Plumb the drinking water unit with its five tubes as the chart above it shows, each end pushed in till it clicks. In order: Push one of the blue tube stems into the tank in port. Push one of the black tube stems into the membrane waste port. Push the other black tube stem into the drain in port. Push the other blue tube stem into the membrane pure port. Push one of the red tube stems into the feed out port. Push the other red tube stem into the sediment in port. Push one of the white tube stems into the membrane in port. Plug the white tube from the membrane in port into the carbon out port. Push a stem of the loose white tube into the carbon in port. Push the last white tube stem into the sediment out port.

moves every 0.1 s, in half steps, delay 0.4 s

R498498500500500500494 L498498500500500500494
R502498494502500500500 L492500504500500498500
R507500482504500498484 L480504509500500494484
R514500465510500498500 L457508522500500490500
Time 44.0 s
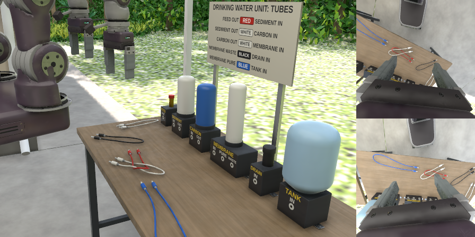C518 R454551514500600500432500573094e418454468 L412544564500600500432500573094e358454536

R520500447516500499478 L430512537501500484478
R527500429520500499500 L408516548501500480500
R534500415522498497484 L391518555501500476484
R536500418522498495500 L393520557501502478500
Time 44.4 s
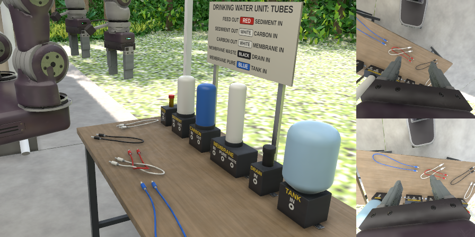C518 R455551511500600503432498573072e417454467 L409544565503600500432502573072e356453536

R533500427520498497494 L405518554503502480494
R527502445514500497500 L428514543503500486500
R520502463508500498500 L451510528502500492500
R511500478 L473506515
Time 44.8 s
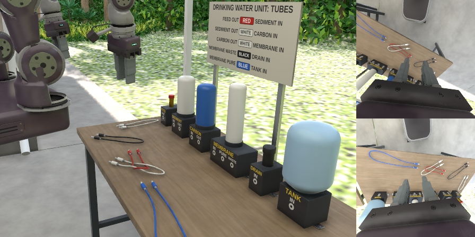C518 R462551495500598520431486571033e411454461 L389548576520598499434514574034e347453529

L490502506
R500500498498500498500
L498500500
hold
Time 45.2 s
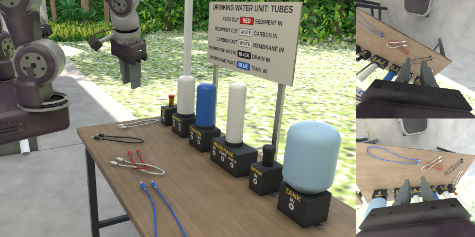C518 R467551485502595531430479568027e411454462 L376551583531595499437521574028e349454531

hold
B504498495
B515493483
B528486467
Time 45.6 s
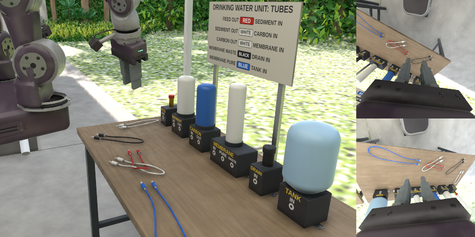C518 R468551484502595530430480568027e411454462 L374551584530595500437520575028e349454531

B540480454
B547477445
B550475442
B547476444
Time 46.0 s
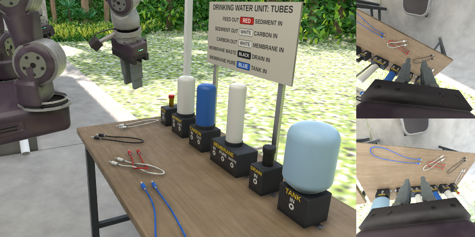C518 R469551482504595530431480570027e414454462 L378551584531595499438520576028e353454532

B540480453
B529486465
B515492481
hold
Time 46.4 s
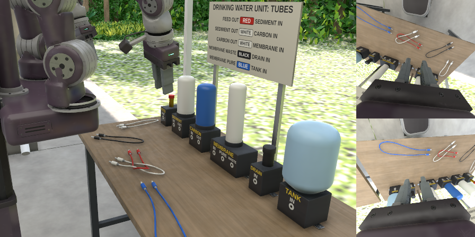C518 R493552472508595529445480581027e431454461 L421552588529595494452520586028e381454540

hold
hold
hold
R508502500
